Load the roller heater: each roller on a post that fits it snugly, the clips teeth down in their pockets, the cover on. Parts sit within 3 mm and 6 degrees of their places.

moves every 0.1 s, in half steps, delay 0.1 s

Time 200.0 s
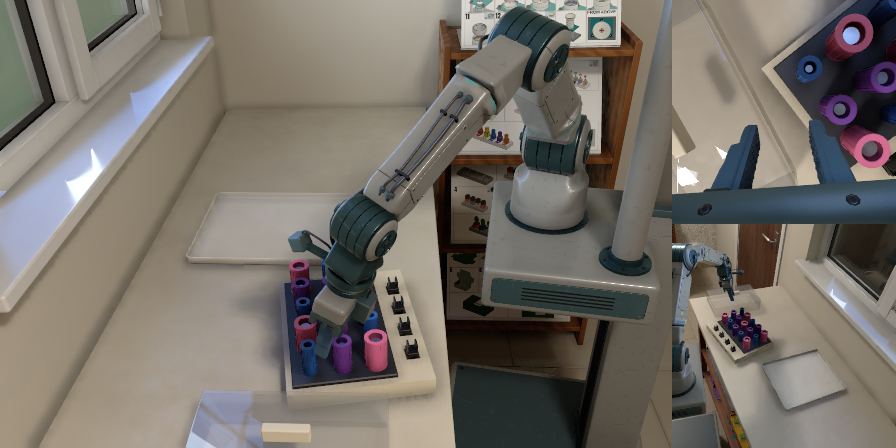C533 R489676437474596512541500591040e565579481

R461500403499462498500
R461506403499462498500
R466524417497470499500
R473536437497478499500
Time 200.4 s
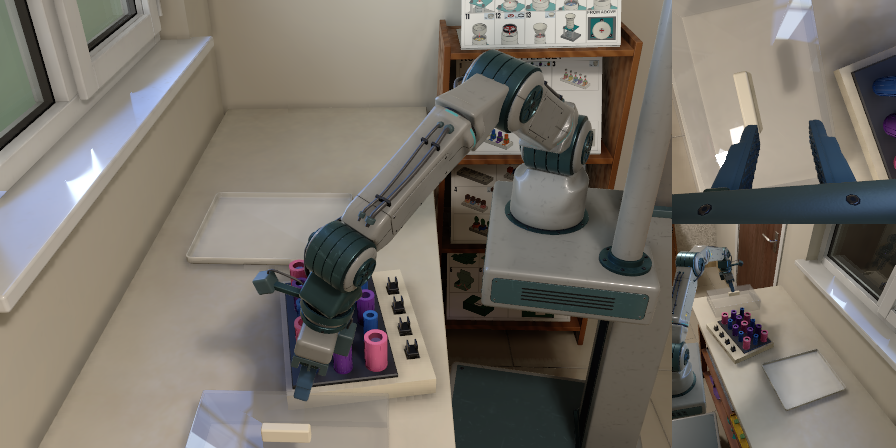C533 R480677416474596504513499599040e554596474

R486528467
R496510489500496500500
hold
hold
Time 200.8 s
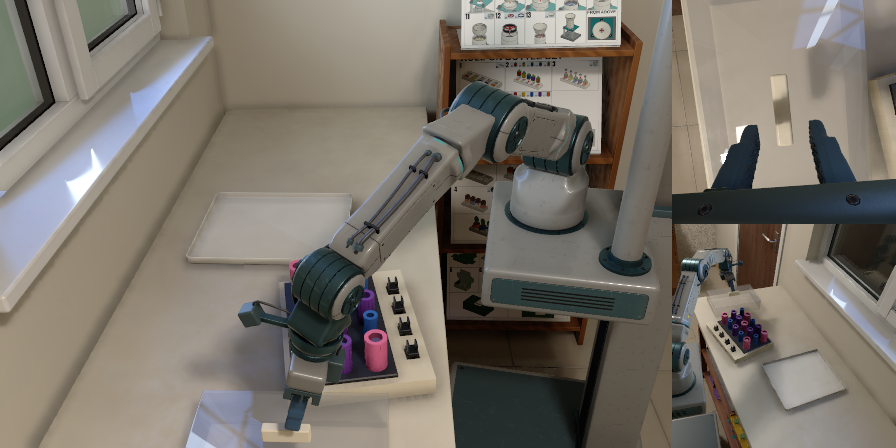C533 R478681411474597503508499600040e551602472

R489524500498500501500
R478546499498498501500
R477558502
R484548502
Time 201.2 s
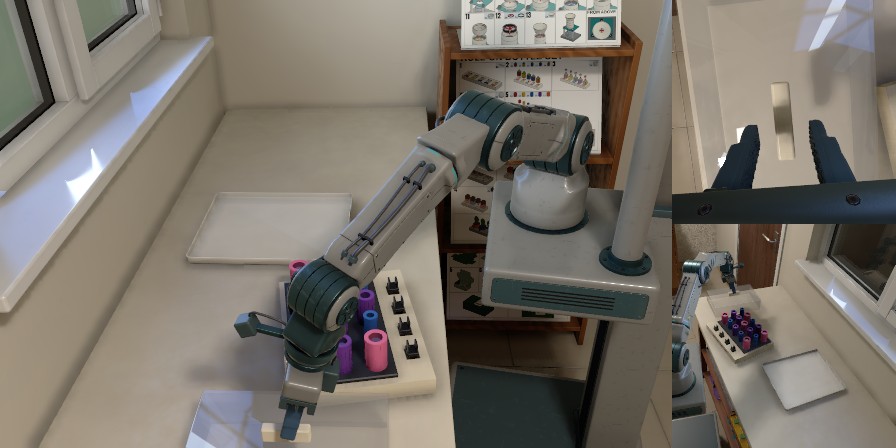C533 R475687411474597502507500600040e550605471

R492528501
R496510501
R500500500
hold
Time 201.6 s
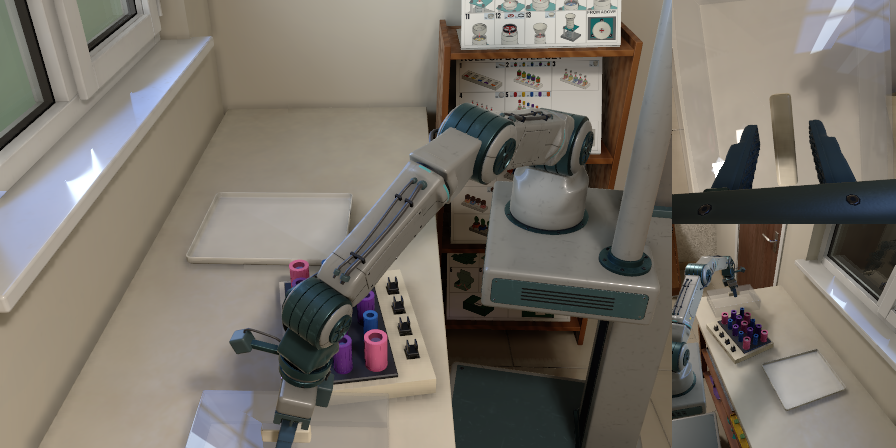C533 R473692411474597502507500600040e547609470

hold
hold
R500500500500500500469
hold
hold
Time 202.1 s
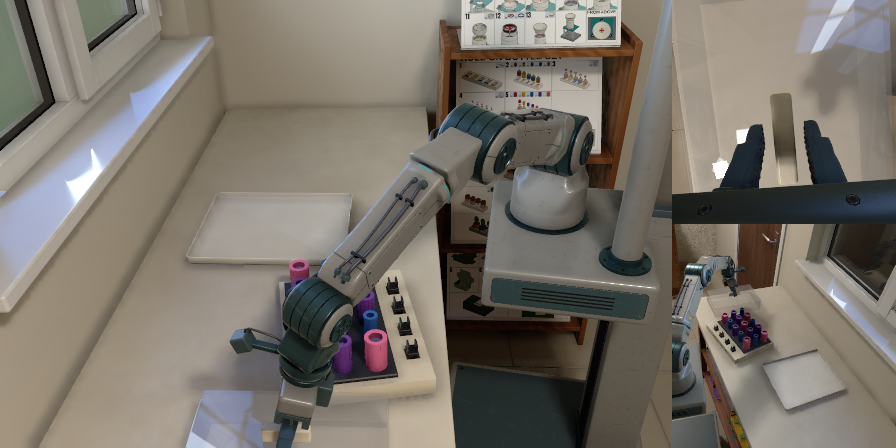C533 R473692411474596502507500600018e548609470

hold
R501486502
R501464502
R501436502
R502416506
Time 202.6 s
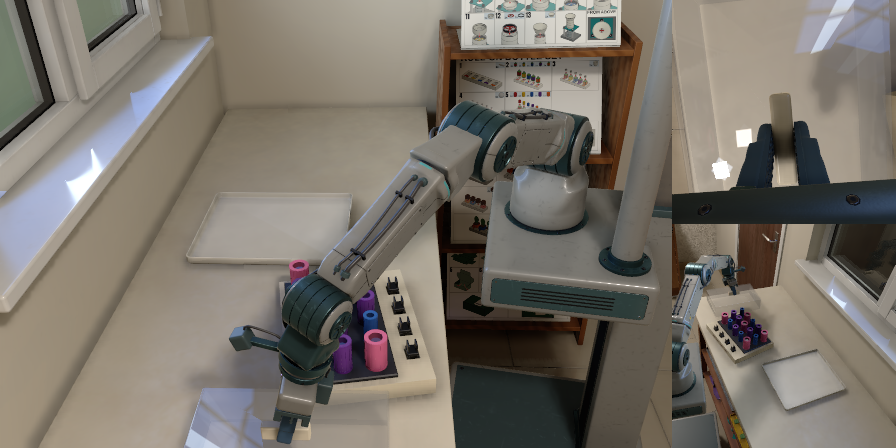C533 R473690411474597502507500600016e548608471

R503408514
R506412528500502500500
R510426541500508500500
R513444548500520500500
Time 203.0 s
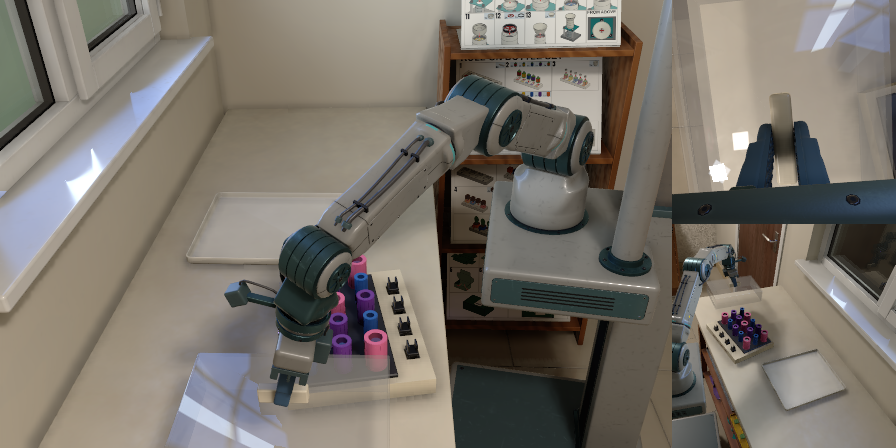C533 R474672414474597502508500600016e550599475

R512460553500528500500
R513472555500532500500
R511478555500532500500
R513484555500532500500
